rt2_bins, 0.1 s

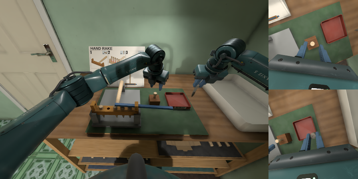R 535 -319 998, 36 -4 -93, -9 -100 0, 18. L 552 -111 971, 29 -20 -94, -56 -83 1, 40. Base. Head 1 39. Camera 115 1 1302, 78 1 -63, 2 -100 0

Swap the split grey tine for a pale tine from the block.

0 128 128 128 128 128 128 255 129 127 121 128 128 128 163 128 128 128 128 128
